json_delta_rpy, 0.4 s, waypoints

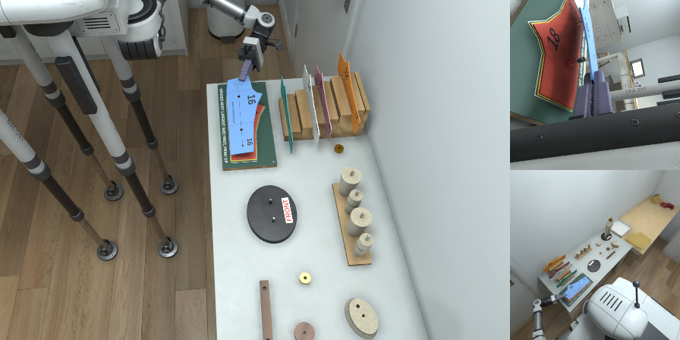R 514 27 77, -39 -90 -16, -18 -10 98, 1. Base. Camera 463 -881 1010, 5 52 -85, 100 -9 1

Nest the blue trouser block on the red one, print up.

{"arm": {"position": {"x": 2.0, "y": 0.9, "z": -6.1}, "rotation": {"roll": -0.1, "pitch": 0.0, "yaw": 0.0}, "grip": 0.00}}
